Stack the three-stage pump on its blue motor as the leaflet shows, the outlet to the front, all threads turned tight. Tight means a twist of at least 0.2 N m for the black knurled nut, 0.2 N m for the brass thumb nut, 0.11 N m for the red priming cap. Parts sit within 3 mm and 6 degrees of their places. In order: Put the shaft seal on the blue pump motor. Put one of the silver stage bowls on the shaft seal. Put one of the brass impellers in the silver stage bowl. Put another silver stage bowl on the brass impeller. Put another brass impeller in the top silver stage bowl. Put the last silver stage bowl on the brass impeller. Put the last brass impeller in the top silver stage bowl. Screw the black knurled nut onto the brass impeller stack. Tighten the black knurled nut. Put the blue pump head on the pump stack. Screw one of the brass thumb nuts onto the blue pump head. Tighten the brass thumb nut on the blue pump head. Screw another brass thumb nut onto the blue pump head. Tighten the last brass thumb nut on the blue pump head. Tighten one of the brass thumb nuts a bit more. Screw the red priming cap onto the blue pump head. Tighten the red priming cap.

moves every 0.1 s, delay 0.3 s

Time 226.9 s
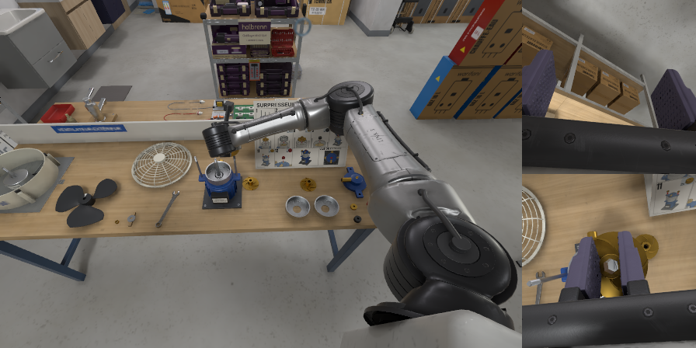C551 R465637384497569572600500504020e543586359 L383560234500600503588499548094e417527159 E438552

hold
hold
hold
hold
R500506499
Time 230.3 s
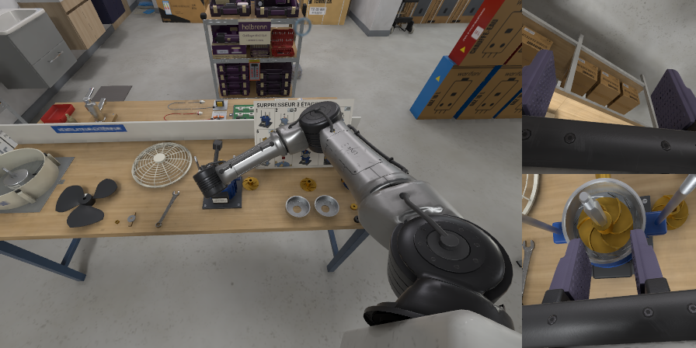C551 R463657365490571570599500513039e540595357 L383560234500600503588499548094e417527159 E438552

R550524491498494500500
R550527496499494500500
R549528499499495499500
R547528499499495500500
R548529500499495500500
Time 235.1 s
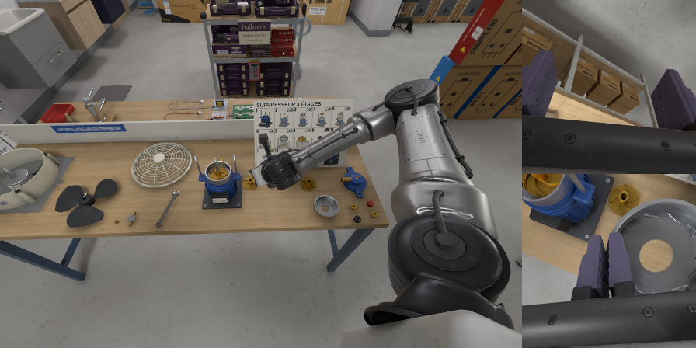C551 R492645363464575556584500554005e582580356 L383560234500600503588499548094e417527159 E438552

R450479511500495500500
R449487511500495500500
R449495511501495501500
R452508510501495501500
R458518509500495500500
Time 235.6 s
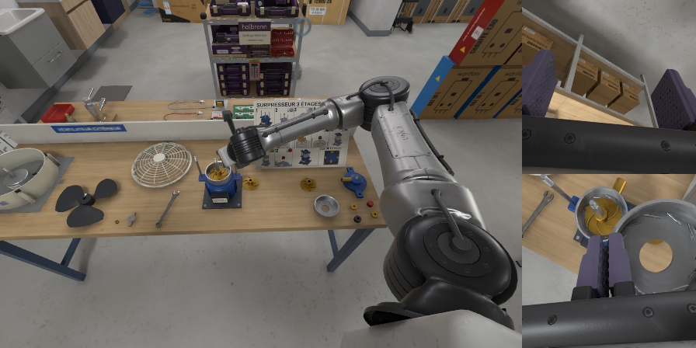C551 R466633369459575552579500562005e563581360 L383560234500600503588499548094e417527159 E438552

R471521506500496500500
R483518504
R493511502
hold
hold
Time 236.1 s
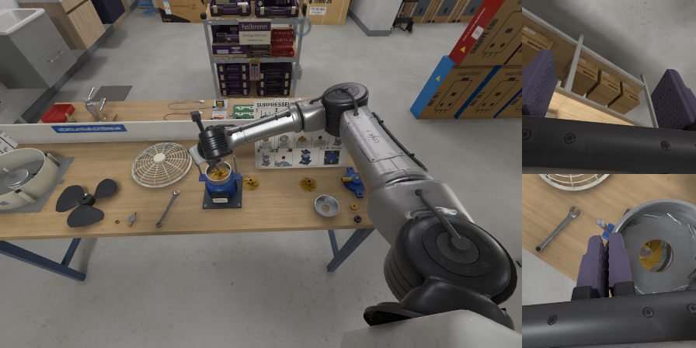C551 R447640373455574549574500567005e546586360 L383560234500600503588499548094e417527159 E438552

hold
hold
R502504499500499499500
R503509498
R503514498e500501500
R501518499
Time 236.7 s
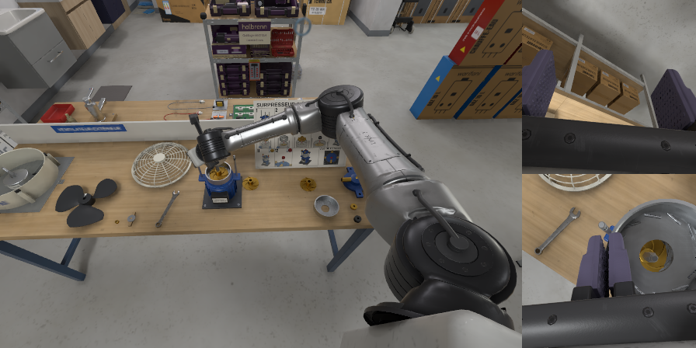C551 R446642373455575549574500568005e546586360 L383560234500600503588499548094e417527159 E438552

R500523500
R500528500
R501527500
R500523500
R500516500
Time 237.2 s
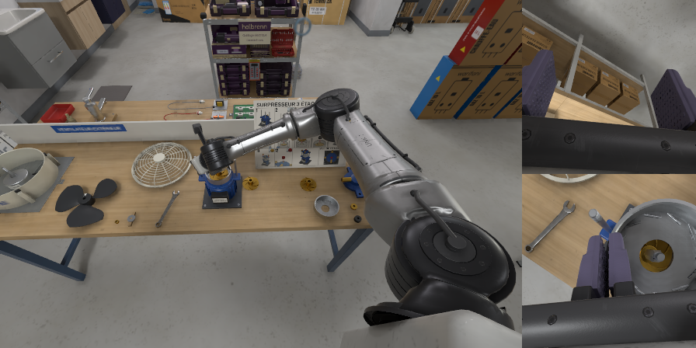C551 R447653372455575549573500568005e544590359 L383560234500600503588499548094e417527159 E438552

R500510500
R501505500
R500501500
hold
hold
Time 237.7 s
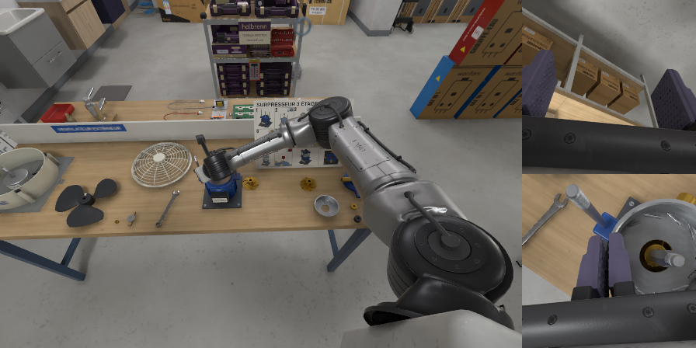C551 R447661372455575549573500568005e542593358 L383560234500600503588499548094e417527159 E438552

R500501500500500500517
hold
hold
hold
hold
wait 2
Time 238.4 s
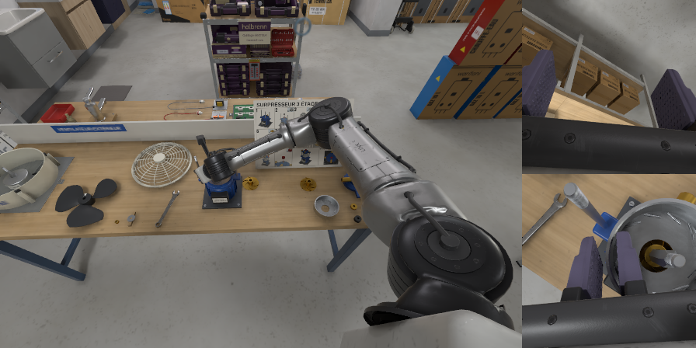C551 R447661372455575549573500568022e542594358 L383560234500600503588499548094e417527159 E438552

hold
R505490495500502500500
R511480490501505500500
R519470484501509500500
R526465481500512500518
R535464481500514500500
R543469484500516500500
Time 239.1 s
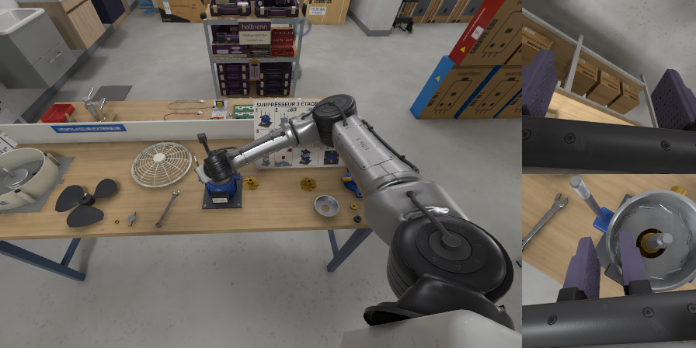C551 R452654368458574553578500562022e546591359 L383560234500600503588499548094e417527159 E438552

R550482491500518500500
R555494499500519500500
R556508507500518500500
R554518512500516500500
R550526516500514499500
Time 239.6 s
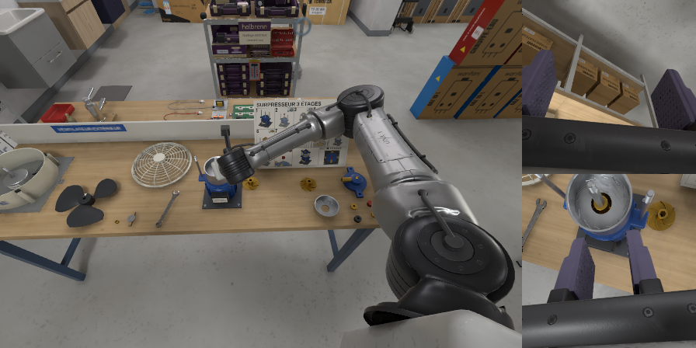C551 R475641362475574563593500537040e561586360 L383560234500600503588499548094e417527159 E438552

R547529518501513499500
R546531519501512500500
R546531518500512500500
R546530518500512500500
R545530518500512500500
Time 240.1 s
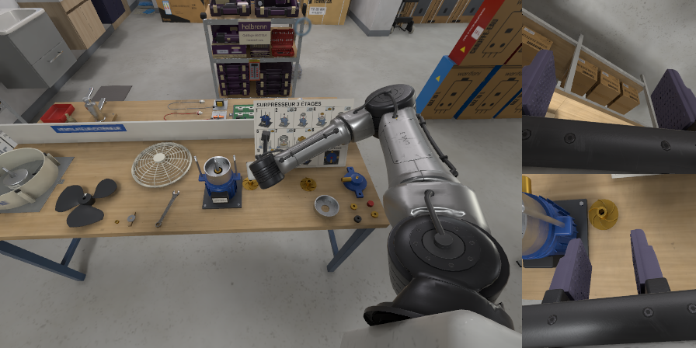C551 R502654371492573568599500512040e577584357 L383560234500600503588499548094e417527159 E438552

R545531518500512500500
R546531518500512500500
R546530518500511500500
R545530518500511499500
R543529517500511499500
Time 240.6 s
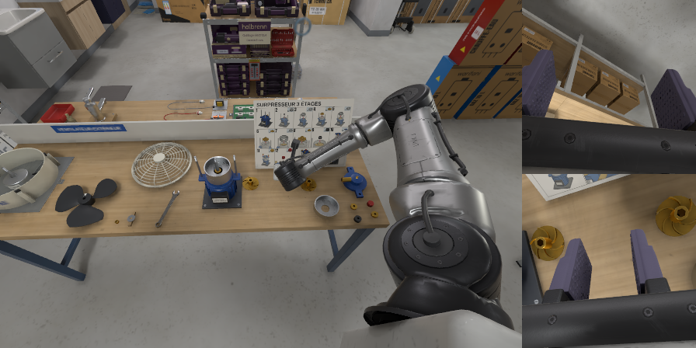C551 R526670381507573568599500489040e585583354 L383560234500600503588499548094e417527159 E438552

R539527516500511500500
R532521512500509500500
R522514508500506500500
R511507504
hold
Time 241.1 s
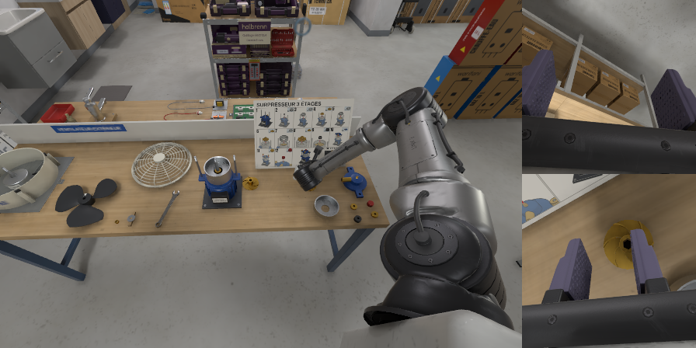C551 R548685390520573565595500470040e586585354 L383560234500600503588499548094e417527159 E438552

R500500500
hold
R500501500
R500508502e493504502
R501515504e489506503
R500519504
R500521503
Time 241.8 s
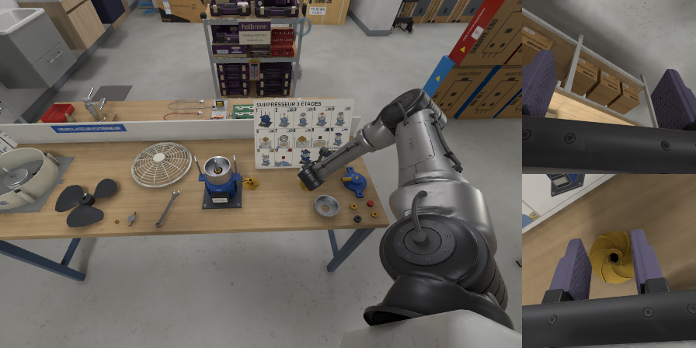C551 R551687391522573565595500468040e585586354 L383560234500600503588499548094e417527159 E438552

R500517501
R500511500
R500505500
R500502500
hold
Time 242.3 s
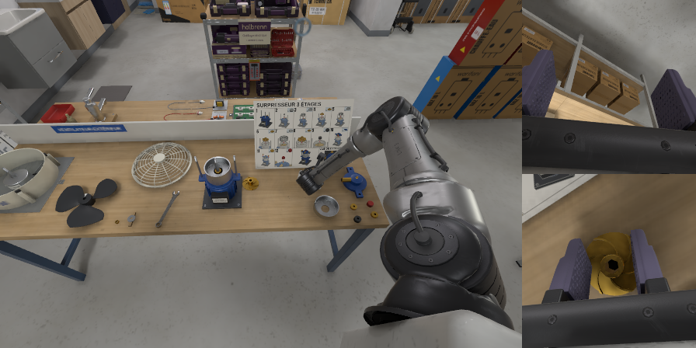C551 R551697392522573565595500468040e579592355 L383560234500600503588499548094e417527159 E438552

R500500500500500500460
hold
hold
hold
hold
hold
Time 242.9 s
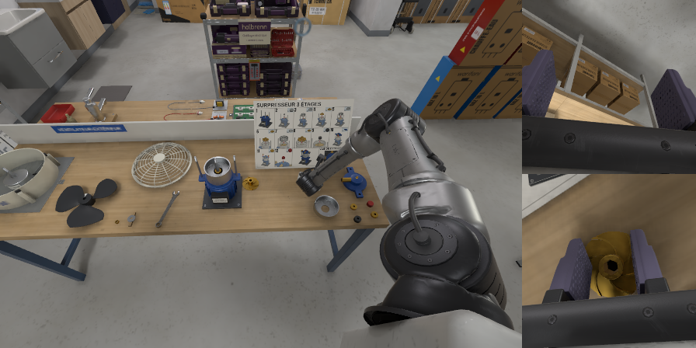C551 R551698392522573565595500468031e579593355 L383560234500600503588499548094e417527159 E438552

hold
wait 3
R495490499500499500500
R489479499500498500500
R482466499500497500500
R477458499500496500500
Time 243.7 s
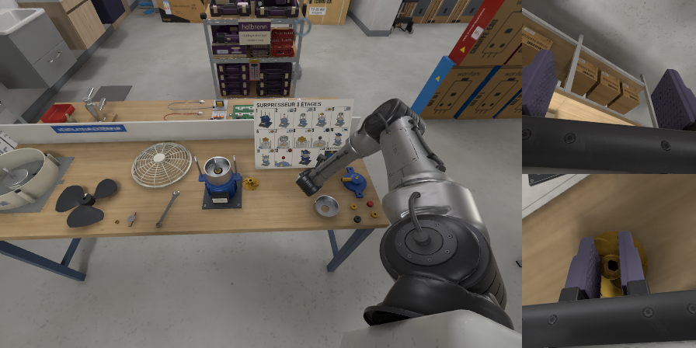C551 R551698392522573565595500468020e580592355 L383560234500600503588499548094e417527159 E438552

R475453498500496500500
R474452498500496500500
R472452497500496500500
R471453497501496500500
R469455497501495500500
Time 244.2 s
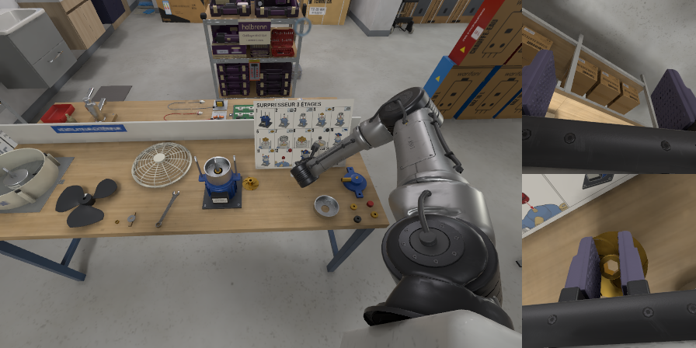C551 R540677391518573566597500475020e587582354 L383560234500600503588499548094e417527159 E438552

R467456498500495500500
R464458497500496500500
R461460496500496500500
R458464496500495500500
R456467496500495500500
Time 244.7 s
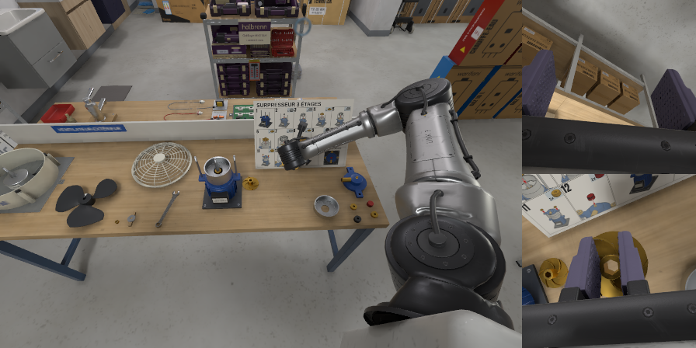C551 R523653389512573567599500483020e588578354 L383560234500600503588499548094e417527159 E438552

R452473496500496500500
R449478495500496501500e463506510
R447486494500495501500e457505509
R446493494501495500500e453505508
R445502494501495500500
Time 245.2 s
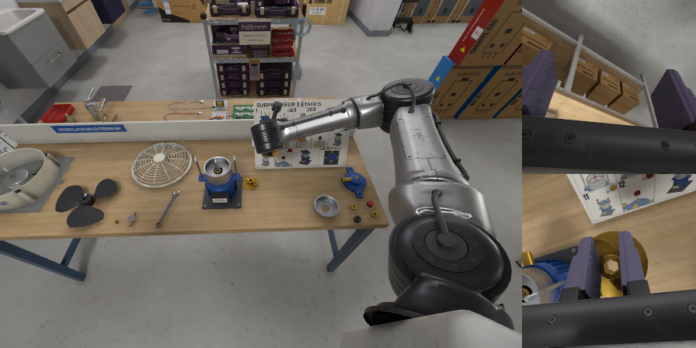C551 R500635387507573568600500491020e573581358 L383560234500600503588499548094e417527159 E438552

R446508494500495500500
R450514494500495500500
R455518495500496501500
R466517496500497501500
R477513497500497500500
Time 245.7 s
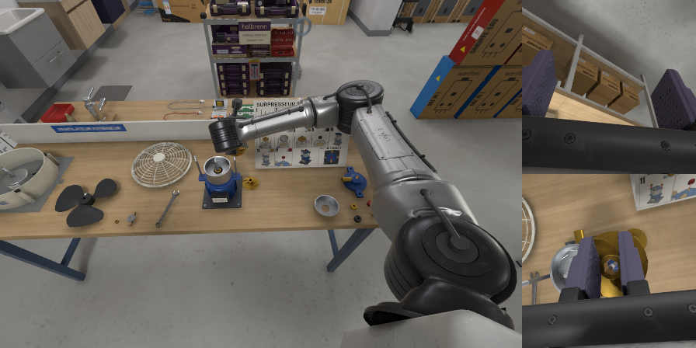C552 R476629386501573568600499499020e553580362 L387554237500600503588499548094e420521162 E438552

R489507499
R497502500
hold
hold
R500506500
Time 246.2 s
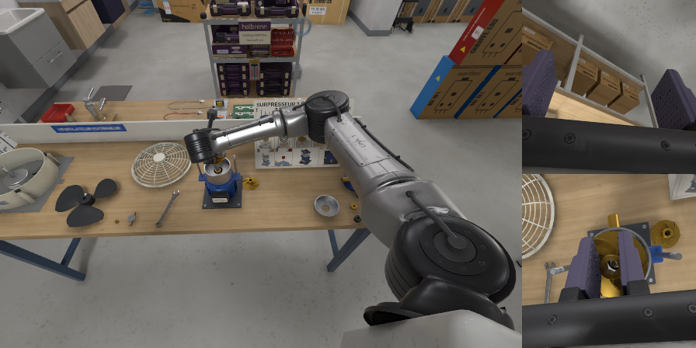C551 R457641382497573568600500505020e538589358 L383560234500600503588499548094e417527159 E438552

R500513500
R500521500
R500525500
R500529500
R500529500
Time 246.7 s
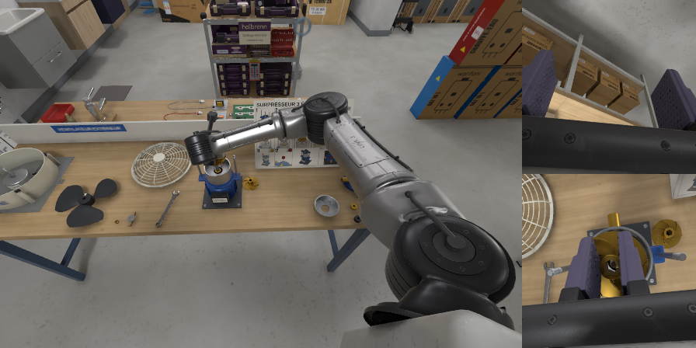C551 R457645382497573568600500505020e537591358 L383560234500600503588499548094e417527159 E438552

R500523500
R500514500
R500507500
hold
hold
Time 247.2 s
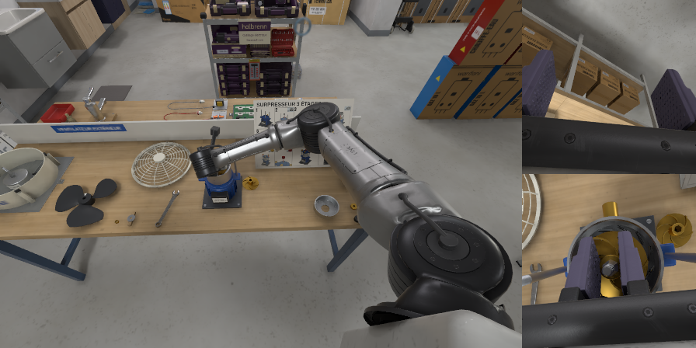C551 R457659382497573568600500504020e535597356 L383560234500600503588499548094e417527159 E438552

R500500500
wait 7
R500500500500500500520
hold
hold
hold
hold
hold
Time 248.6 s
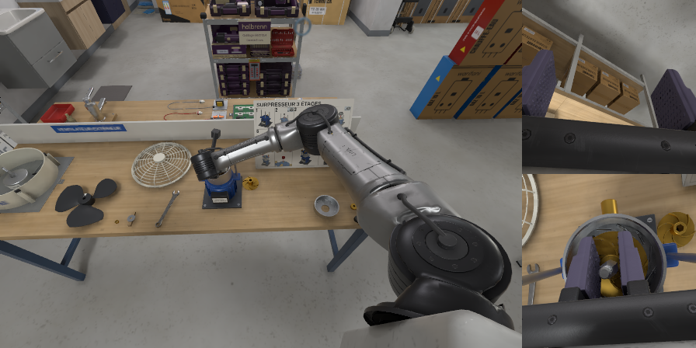C551 R457660382497573568600500505026e535597356 L383560234500600503588499548094e417527159 E438552

hold
hold
R501494492
R502488482
R506481472
R512479465499499500486
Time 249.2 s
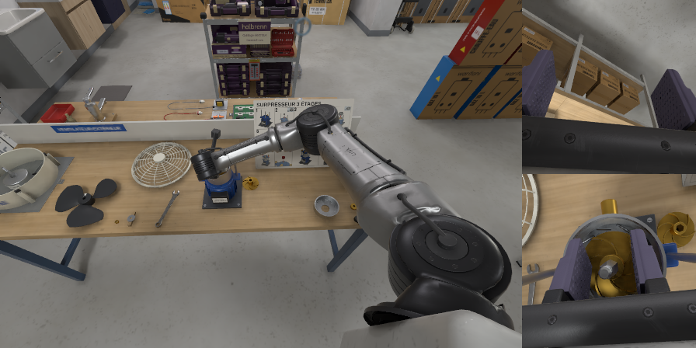C551 R457659380497573568600500505040e535597356 L383560234500600503588499548094e417527159 E438552

R523482463
R533490465500499500500
R542500473500499500500
R547509482
R549516491499499499500
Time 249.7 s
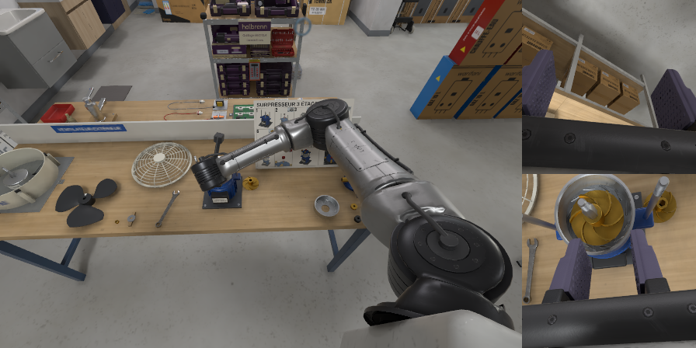C551 R467650363495573568600501506040e543594358 L383560234500600503588499548094e417527159 E438552

R549520496
R549522499499499500500
R548524500
R547524501500499500500
R547523501
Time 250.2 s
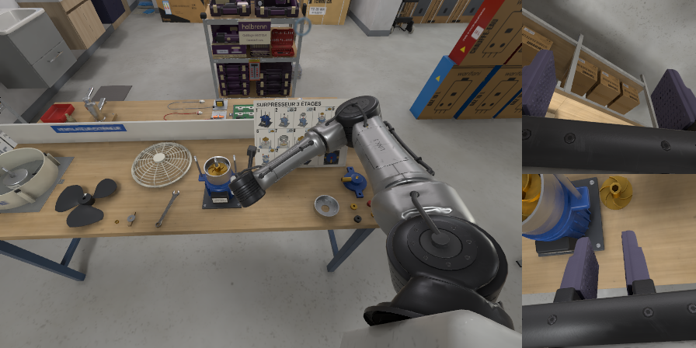C551 R492658358494574567600500508026e564592358 L383560234500600503588499548094e417527159 E438552

R547523502
R547523502499499500500
R547523501
R547523501500499500500
R547523501
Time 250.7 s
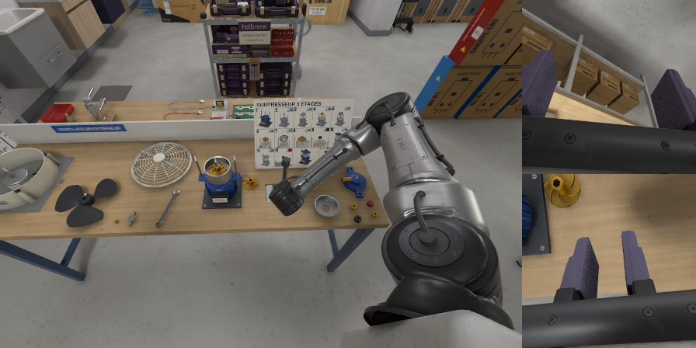C551 R517670359493574567600501510026e581588355 L383560234500600503588499548094e417527159 E438552

R546523501500499500500
R544522502
R541520501499499499500
R532515501
R522510501
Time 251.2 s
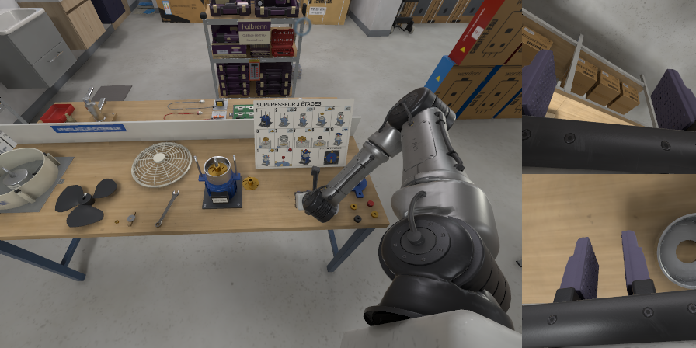C551 R542683360492574567599501512026e590584352 L383560234500600503588499548094e417527159 E438552

R511506500
R503502500500500500500
hold
hold
R499507501
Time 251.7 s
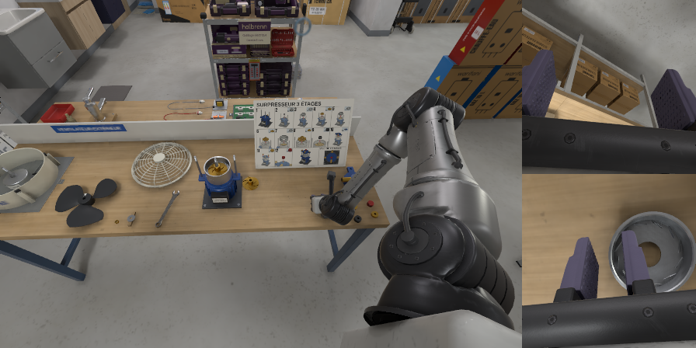C551 R552688360492575566599500512026e592583351 L383560234500600503588499548094e417527159 E438552

R498514502
R498519501500499500500
R499519501
R500516500e489511503
R500510500
R499504501
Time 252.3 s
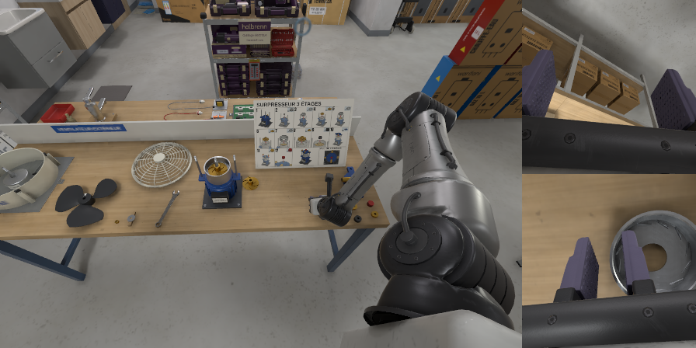C551 R552694361491575566599500513026e589588352 L383560234500600503588499548094e417527159 E438552

hold
hold
R499500500500500500474
hold
R500500500
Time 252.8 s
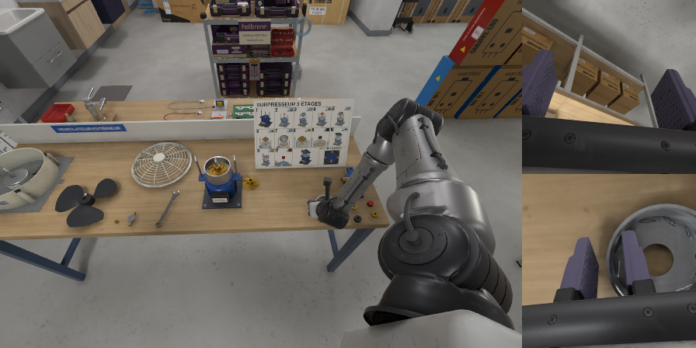C551 R552697361491575566599500513026e586590353 L383560234500600503588499548094e417527159 E438552

hold
hold
hold
hold
hold
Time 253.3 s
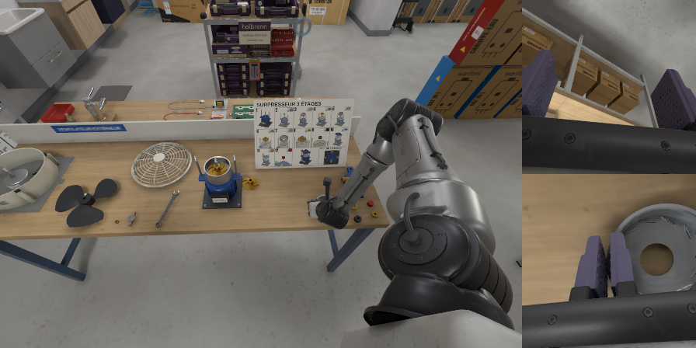C551 R552697361491575566599500513006e586590353 L383560234500600503588499548094e417527159 E438552

R495491501501499500500
R488480502501497500500
R481468503500496500500
R477460503500495500500
R473455504500494500500
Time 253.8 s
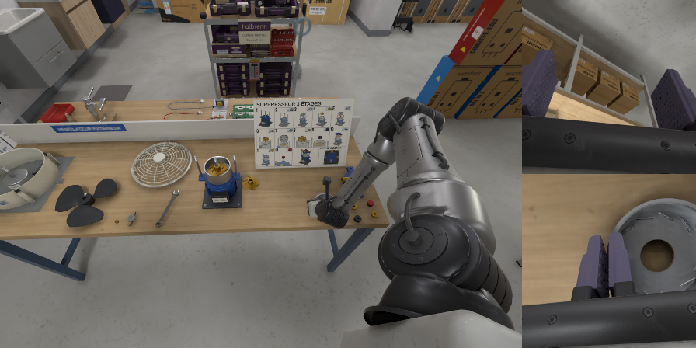C552 R554688363490574567599500514005e592583354 L387554237500600503588499548094e420521162 E438552

R472454504500493500500
R471454504500493500500
R469455504500493500500
R466457504501493500500
R464459505501493500500
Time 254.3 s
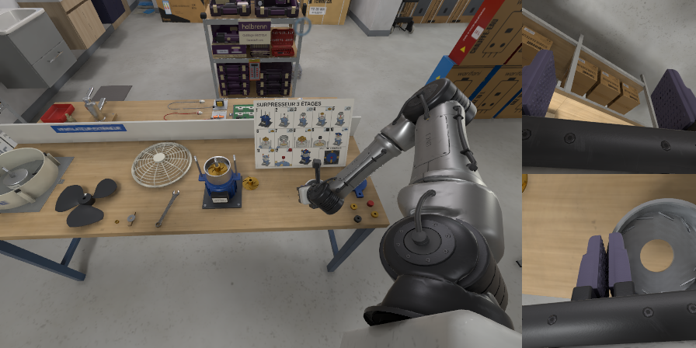C551 R535670363482575564597500526005e596576350 L383560234500600503588499548094e417527159 E438552

R462462505500493500500
R459465506500493500500
R456468506500493500500
R454470506501493500500
R453473506501493500500
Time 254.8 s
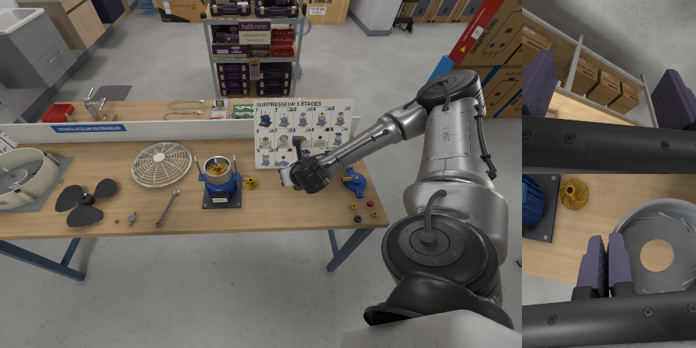C551 R515649365474575562592500538005e596573350 L383560234500600503588499548094e417527159 E438552

R451477506500493500500
R449480507500493500500
R448483507501493500500e463513512
R448486506501493500500e460509511
R447489506500493500500
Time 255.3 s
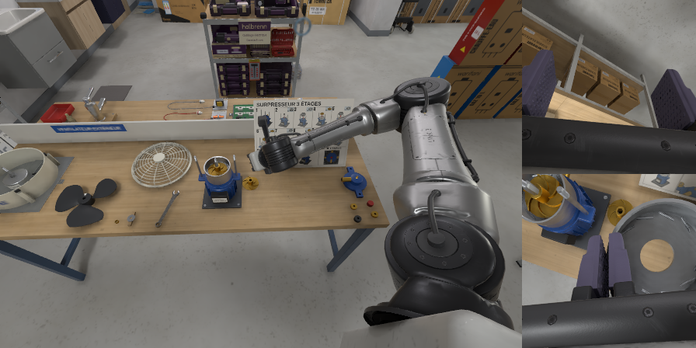C551 R489636368467575558587500550005e582580356 L383560234500600503588499548094e417527159 E438552

R447495506500493500500
R447502506500493500500
R451510506501492500500
R458517505501493500500
R471520503500495500500
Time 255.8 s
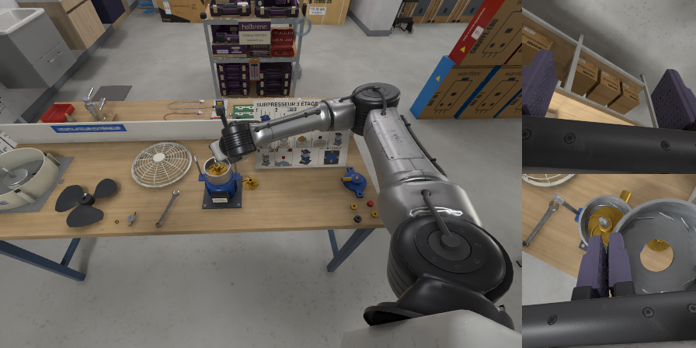C552 R466627374460575553580500560005e564580362 L387554237500600503588499548094e420521162 E438552

R483517502500497500500
R493510502
R499504501501499500500
hold
R501500500500500500500
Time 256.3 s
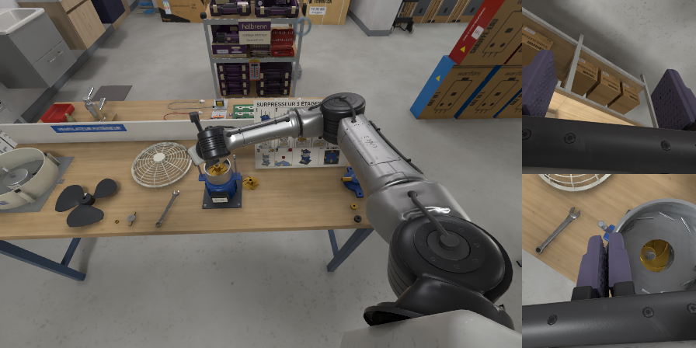C552 R451635376456574550575500567005e552586361 L387554237500600503588499548094e420521162 E438552

R500500499
R501505498
R502510497
R501515498
R500517499
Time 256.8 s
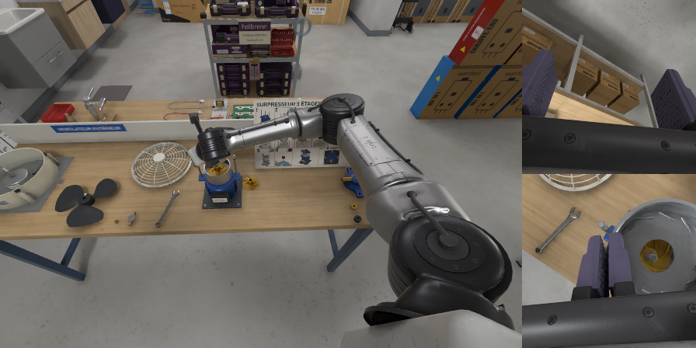C552 R452636376455574550574500567005e552586361 L387554237500600503588499548094e420521162 E438552

R500520500
R501521500
R501518500
R500512500
hold
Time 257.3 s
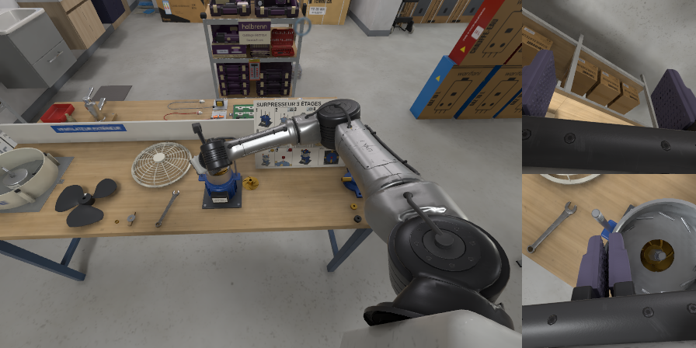C552 R452646375455574550574500567005e551590360 L387554237500600503588499548094e420521162 E438552

R500501500
hold
hold
R500501500500500500517
hold
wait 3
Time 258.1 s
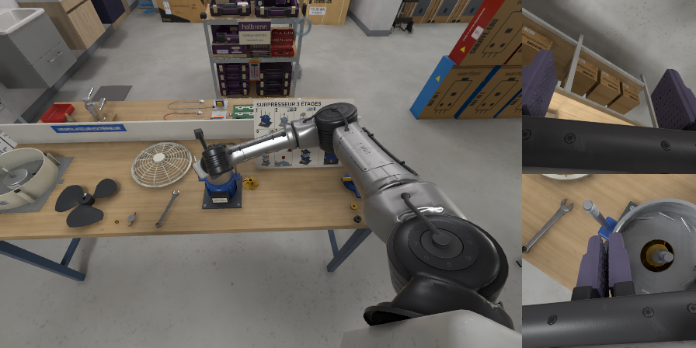C552 R452649375455574549574500567005e551591360 L387554237500600503588499548094e420521162 E438552

hold
hold
hold
R504490496
R508478491500500500518
R514466486
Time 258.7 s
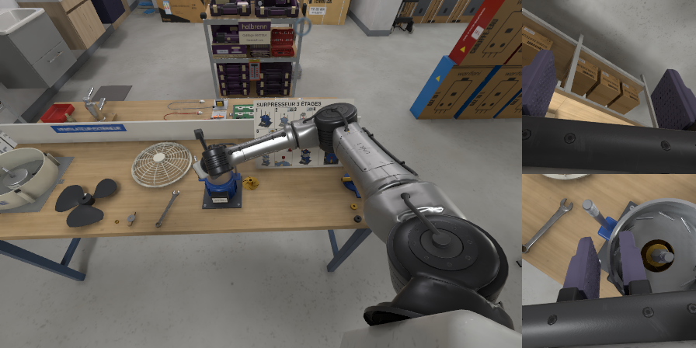C552 R452649375455574550574500567022e551591360 L387554237500600503588499548094e420521162 E438552

R518459483
R527460488
R536468497500499500500
R542488512
R543506525501498500500
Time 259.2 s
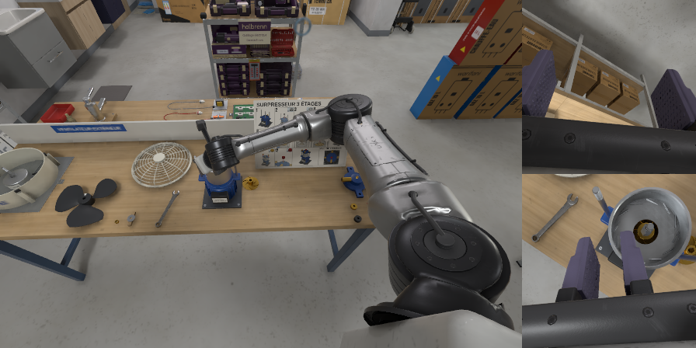C552 R460632368455574550574500567033e560584361 L387554237500600503588499548094e420521162 E438552

R543516531501498501500
R543518533501498501500
R543519533501498501500
R542520532
R541522532501498501500
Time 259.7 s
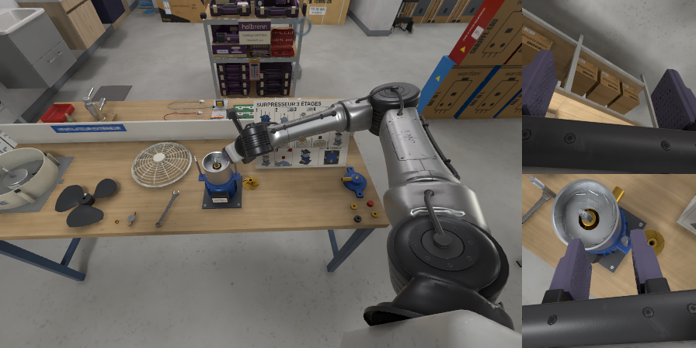C552 R483633380453573549572500569040e583576358 L387554237500600503588499548094e420521162 E438552

R537526530
R523536521501498501500
R507547511501497501500
R491553501
R483553496501498500500
